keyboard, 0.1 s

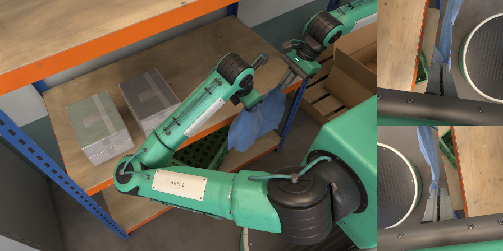R 262 664 622, -36 93 -10, -48 -9 88, 2. L 141 664 551, 29 92 26, 51 8 -86, 3. Camera 1412, -6 81 58, 100 7 0

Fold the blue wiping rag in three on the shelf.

R> x2 L> x3
